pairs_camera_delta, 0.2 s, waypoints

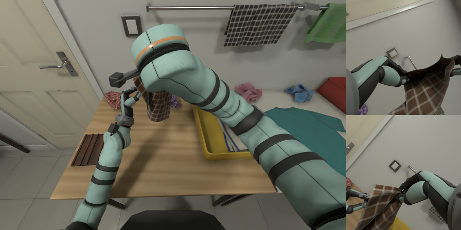R -63 -140 358, -17 16 97, -10 -98 14, 7, tips 13 30 104, 18 49 105, 4 50 105. L -106 -95 438, 81 -59 -9, 53 78 -32, 0, tips 13 -37 104, 18 -42 105, 4 -36 104. Base. Head 0 40. Camera 558, 0 -67 -74

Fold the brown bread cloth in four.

R: position x=+6 y=+2 z=+3 rotation rx=-1.1 ry=-1.5 rz=+1.3 grip=+8 thumb thumb_x=-1 thumb_y=-4 thumb_z=+0 index index_x=+0 index_y=+3 index_z=+0 middle middle_x=+0 middle_y=+2 middle_z=+0 | L: position x=-1 y=-1 z=-2 rotation rx=+1.4 ry=+1.0 rz=+2.5 grip=+1 thumb thumb_x=+5 thumb_y=-31 thumb_z=-20 index index_x=-3 index_y=+24 index_z=-14 middle middle_x=+2 middle_y=+9 middle_z=-7 | base forward=+0 left=+0 turn_left=+0.0
